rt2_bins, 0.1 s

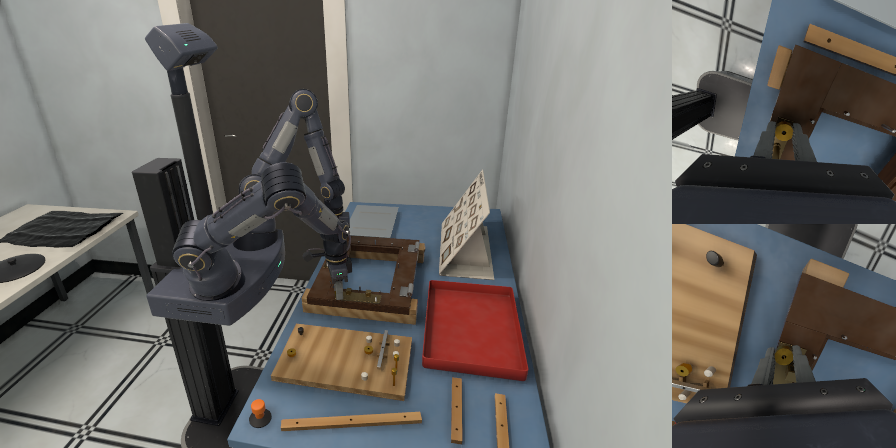R 398 -8 90, 1 0 -100, -39 92 0, 24. L 314 303 91, 0 0 -100, 97 24 1, 23. Base. Camera 705 -1111 907, -24 86 -45, 97 24 -5

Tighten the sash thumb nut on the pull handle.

0 128 128 128 129 128 92 183 128 128 128 129 129 85 214 128 128 128
